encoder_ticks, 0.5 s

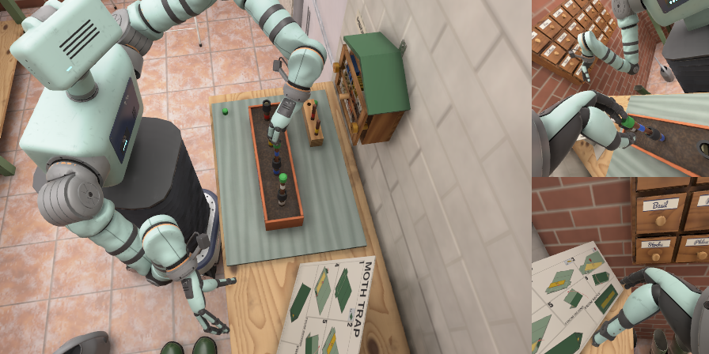R joints 33 17 24 144 52 -164 148, 427 -413 1044, 75 -1 -66, -4 -100 -2, 81, tips 13 -10 103, 18 89 104, 3 90 105. L joints 124 42 -110 75 -37 77 77, 501 9 1064, 0 -2 -100, 41 91 -2, 25, tips 13 -19 104, 20 -56 104, 5 -57 104. Torso joints 216. Base. Camera 531 -505 1857, -6 44 -90, 99 10 -2
2421,2237,2316,3687,2634,186,3728,81,13,-10,103,18,89,104,3,90,105,3463,2527,798,2898,1631,2924,2927,25,13,-19,104,20,-56,104,5,-57,104,216,0,0,2048

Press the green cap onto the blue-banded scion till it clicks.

2427,2233,2320,3690,2636,179,3725,81,13,-10,103,18,89,104,3,90,105,3479,2537,793,2906,1621,2929,2937,31,13,-19,104,21,-63,107,5,-64,107,215,0,0,2048
